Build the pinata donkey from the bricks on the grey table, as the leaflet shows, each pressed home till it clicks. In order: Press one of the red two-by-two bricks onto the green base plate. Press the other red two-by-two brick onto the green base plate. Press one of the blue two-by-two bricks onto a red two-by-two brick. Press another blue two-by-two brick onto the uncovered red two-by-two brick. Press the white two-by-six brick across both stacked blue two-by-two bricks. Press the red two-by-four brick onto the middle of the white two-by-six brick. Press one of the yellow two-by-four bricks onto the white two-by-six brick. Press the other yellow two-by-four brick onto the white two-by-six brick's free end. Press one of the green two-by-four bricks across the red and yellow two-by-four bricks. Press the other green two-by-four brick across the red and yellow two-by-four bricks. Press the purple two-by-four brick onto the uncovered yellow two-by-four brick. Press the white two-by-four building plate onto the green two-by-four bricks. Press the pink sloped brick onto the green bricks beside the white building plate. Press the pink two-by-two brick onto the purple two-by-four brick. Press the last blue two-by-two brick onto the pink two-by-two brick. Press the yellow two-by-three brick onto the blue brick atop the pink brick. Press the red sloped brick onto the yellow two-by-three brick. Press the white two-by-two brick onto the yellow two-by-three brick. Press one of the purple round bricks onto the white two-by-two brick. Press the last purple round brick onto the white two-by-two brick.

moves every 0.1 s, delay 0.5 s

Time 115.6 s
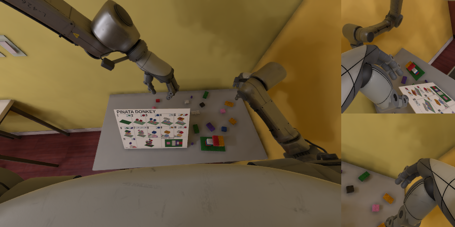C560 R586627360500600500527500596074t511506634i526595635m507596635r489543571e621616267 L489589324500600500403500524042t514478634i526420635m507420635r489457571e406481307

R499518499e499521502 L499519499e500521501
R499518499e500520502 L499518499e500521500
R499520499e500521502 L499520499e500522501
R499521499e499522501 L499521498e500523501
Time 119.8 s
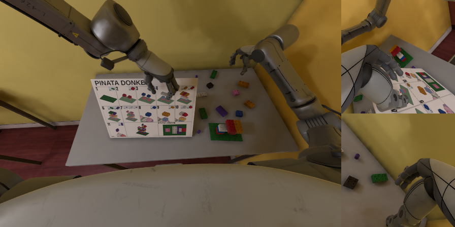C560 R589614390510599503465501594069t512509634i526593635m507594635r489543572e626597290 L489589324500600500403500524042t514478634i526420635m507420635r489457571e406482307

R523514498502482498500
R523517494502482498500
R523519492503483498500
R523522489503483498500
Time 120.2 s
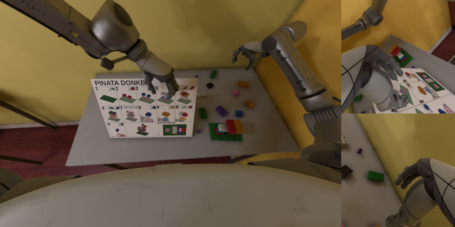C560 R598615398511599508441500581069t512509634i526593635m507594635r489543572e629590293 L489589324500600500403500524042t514478634i526420635m507420635r489457571e406482306

R521525487502483498500
R517524488502485498500
R511522491501489499500
R505514495501494500500
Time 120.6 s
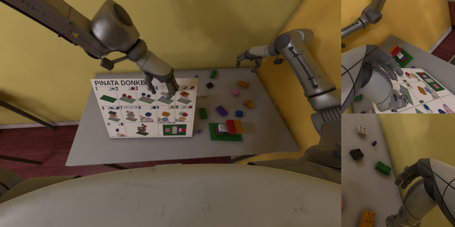C560 R608622397511598514422500562069t512509634i526593635m507594635r489543572e631588292 L489589324500600500403500524042t514478634i526420635m507420635r489457571e406482306

R501505498
R500500498500499499500
hold
R499498499
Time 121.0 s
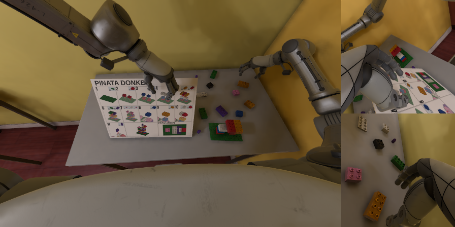C560 R616633393509598520410500543069t512509634i526593635m507594635r489543572e633588289 L489589324500600500403500524042t514478634i526420635m507420635r489457571e405482307

R499500499
R498503499
R498508499
R498513499
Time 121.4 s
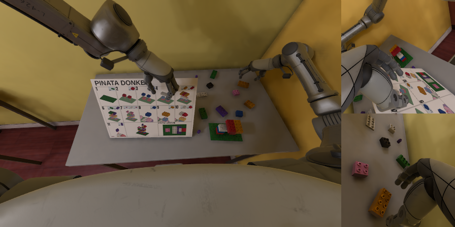C560 R617636393509597521408500539069t512509634i526593635m507594635r489543572e632589288 L489589324500600500403500524042t514478634i526420635m507420635r489457571e405482307

R498516499
R498518499
R499516499
R499512499
R498506499
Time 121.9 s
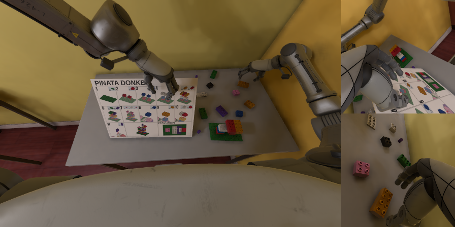C560 R617638393509597521408500539069t512509634i526593635m507594635r489543572e632590289 L489589324500600500403500524042t514478634i526420635m507420635r489457571e406482307

R499502499
hold
hold
hold
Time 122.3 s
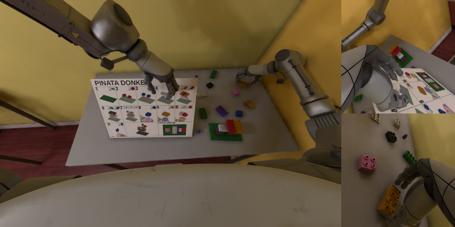C560 R617645393509597521408500539069t512509634i526593635m507594635r489543572e630593289 L489589324500600500403500524042t514478634i526420635m507420635r489457571e405482306

hold
hold
R499497499
hold
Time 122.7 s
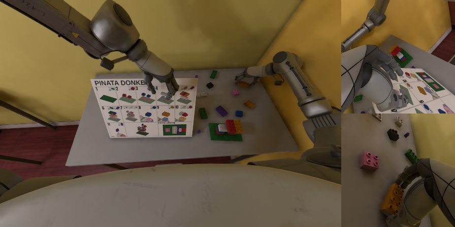C560 R616647393509597521408500539069t512509634i526593635m507594635r489543572e629594289 L489589324500600500403500524042t514478634i526420635m507420635r489457571e406482307

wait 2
R499500499t500502500i500497500m500498500
Rt501505500i500495500m500494500
R499500499i500495500m500495500
R499500499t501505500i500495500m500495500
Rt500501500i500499500m500499500
Rt501515499i499493500m500493499r500500498
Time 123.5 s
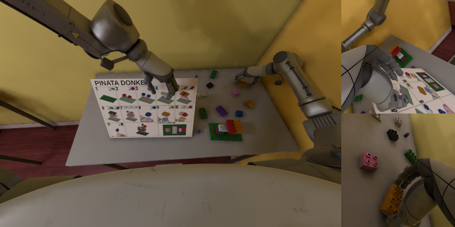C560 R616647393509597521408500539069t512509634i526593635m507594635r489543572e629594289 L489589324500600500403500524042t514478634i526420635m507420635r489457571e406482307

Rt502531495i499486499m499486497r500500497
Rt504541490i498480497m499481495r500500497
R499498499t503540490r500500497
R499489499t504541489i499478496m500479495r500500497
R498478499t503541489i499478496r500500497
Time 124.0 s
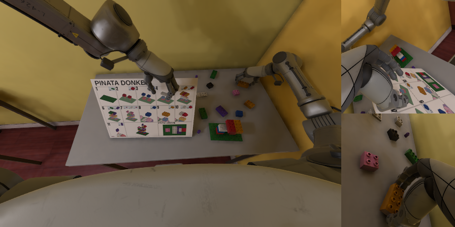C560 R616648393509597521408500539062t512511634i526589635m507589635r489543572e629594289 L489589324500600500403500524042t514478634i526420635m507420635r489457571e406482307

R490467503499501500500t503540489r500500497
R480462507498501501500t503536491i498481497m499482496r500501497
R471461511497502501500t502532493i498484498m499484497r500501497
R464464513496502502500t502528495i498486498m499486497r500501497
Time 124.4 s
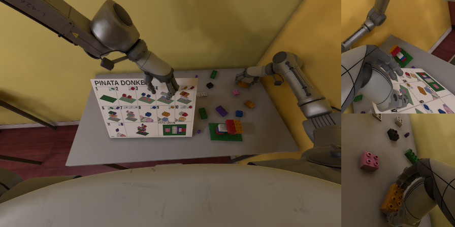C560 R616647393509597521408500539058t513514634i525588635m506588635r489544568e629594289 L489589324500600500403500524042t514478634i526420635m507420635r489457571e406482307

R461465514496502502500t501525496i499487499m499487498
R460465514496502502500t501523497i499488499m499488498r500501498
R461464514496503502500t501523497
R461464514496503503500t501526495i499487498r500502499
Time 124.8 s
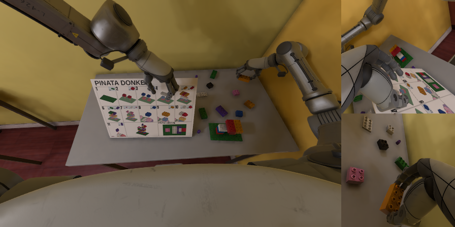C560 R611634395508598519408500540058t513514634i526587635m507588635r489544564e630590291 L489589324500600500403500524042t514478634i526420635m507420635r489457571e405482307

R462464513496503503500t502532493i499484498m500485496
R462463512496503503500t503537491i498481497m499482495
R463461511496502503500t503540490i498480497m499481495
R465460510497502502500t503539490
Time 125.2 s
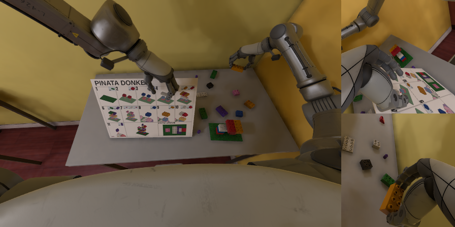C560 R595619401506599512410500543058t512513634i526588635m507588635r489545561e626586300 L489589324500600500403500524042t514478634i526420635m507420635r489457571e406482306

R467460509497502502500t503538490
R470462508497502502500t502535492i499482498m500483496
R477468506t502532493i499483498m500484496
R484477503499501501500t501529494i499485498m500486497
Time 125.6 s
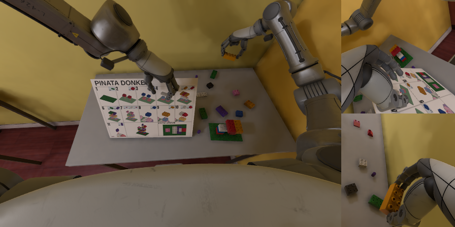C560 R578604406503600506412500547058t513514634i526587635m507588635r489547560e619580312 L489589324500600500403500524042t514478634i526420635m507420635r489457571e406482306

R492487501t501527495i498486498m499487497
Rt501525496i498487499m499488498
Rt501524496i499488498
Rt501524496
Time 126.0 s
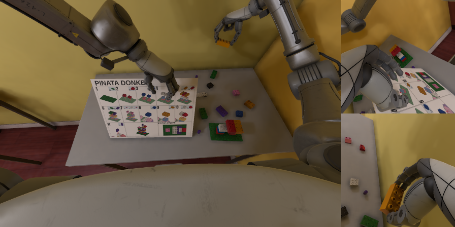C560 R565588411500600501413500550058t513514634i526587636m507588635r489547560e611572322 L489589324500600500403500524042t514478634i526420635m507420635r489457571e406482306

R499498498t501527495i499486498m500487497
Rt502532494i498484498m499485496
Rt502536492i498482498m499483496e503491501
R499499499t502536492m499482496e512476499
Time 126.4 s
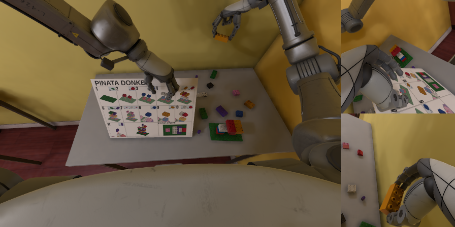C560 R563584411500600500414500550058t512513634i525588636m507588635r489547560e609569325 L489589324500600500403500524042t514478634i526420635m507420635r489457571e406482306

Rt502536492e517467496
R500499498500500500500t502536492e516462496
Rt502535492m500483496e512461497
Rt502534493i499483498m500484496e509462496
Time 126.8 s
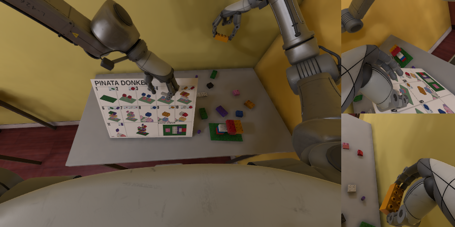C560 R562584411500600500414500550058t513514634i526587635m507588635r489547560e609569325 L489589324500600500403500524042t514478634i526420635m507420635r489457571e406482306

R499498499t502533493i499484497m500485496e505463498 Le501501502
Rt501532494i499484498e501462499
Rt501530494i498485498m499486497e498465500
Rt501530494i498486498e496466499
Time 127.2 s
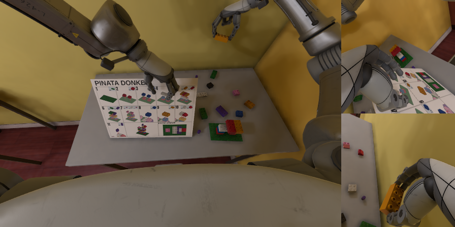C560 R562584411500600500413501550058t513514634i525587635m507587635r489547560e616556322 L489589324500600500403500524042t514478634i526420635m507420635r489457571e406482306

Rt501529495m499487497e493468501
Rt501529495e490469502
Rt501529495e488470503
Rt501529494e486471503
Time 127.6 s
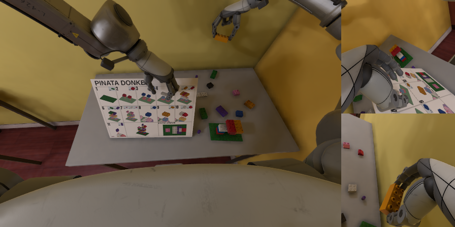C560 R562584411500600500413500550058t512513634i526587635m508587635r489547560e619540320 L489589324500600500403500524042t514478634i526420635m507420635r489457571e406482306

R499499498t501530494m499486497e484473504
Rt501532494i499485498e482475505
Rt502534493i499484498m499484496e480476506
Rt502534493i499483498m500484496e478477506
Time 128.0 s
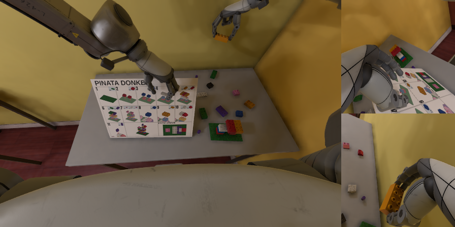C560 R562584411500600500413500550058t512513634i525587635m507587635r489547560e617525320 L489589324500600500403500524042t514478634i526420635m507420635r489457571e406482306

Rt502534493e482485506
Rt502533493i499484498
Rt501533493m499485496
Rt501532494
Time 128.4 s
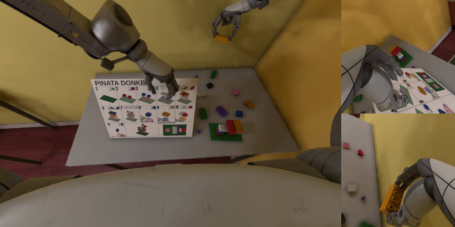C560 R563584411500600500414500550058t512513634i526587635m507587635r489547560e612513320 L489589324500600500403500524042t514478634i526420635m507420635r489457571e406482306

Rt501532494
R499499497t501532494
R498500488500497499500t501532494i498485498
R498500477501493499500t501531494m500486497e516505491
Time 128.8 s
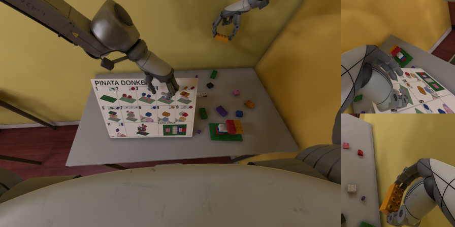C560 R563584411500600500414500550058t512513634i526587635m507587635r489547560e606505321 L489589324500600500403500524042t514478634i526420635m507420635r489457571e406482306

R499501466501488500500t501531494e526511485
R500502458501484500500t501531494e528512482
R499503457502482499500t501532494e523508483
R498504459502481499500t501532494e517505486
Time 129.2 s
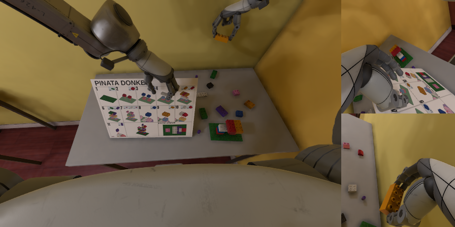C560 R563584411500600500413500550058t512513634i526587635m507587635r489547560e606505321 L489589324500600500403500524042t514478634i526420635m507420635r489457571e406482306

R498504461501481500500t501531494e514504487
R498503462501481500500t501531494e512505489
R498503464501481500500t501531494m499486497e510505491
R499504465501481500500t501531494e509505492
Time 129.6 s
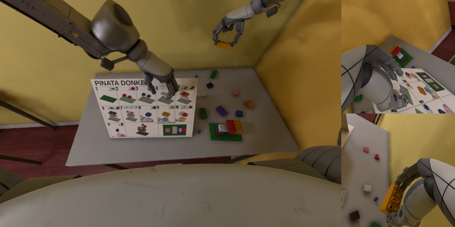C560 R562585396501600502405500532058t512513634i526587635m508587635r489547560e616507314 L489589324500600500403500524042t514478634i526420635m507420635r489457571e406482306

R499504466501481500500t501531494e508505493
R498505466501481500500t501531494e507505494
R498505467501481501500t501531494e506504494
R499505468501481501500t501531494
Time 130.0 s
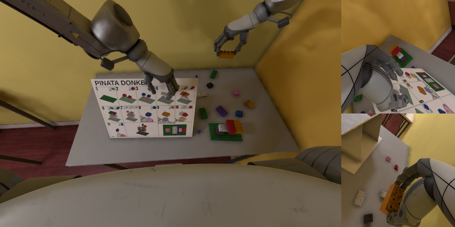C560 R562587381501600506400500505058t512513634i526587635m508587635r489547560e624508306 L489589324500600500403500524042t514478634i526420635m507420635r489457571e406482306

R500505469501481500500t501531494
R499505469501481500500t501531494
R499506469501481501500t501531494
R499507469501481501500t501531494
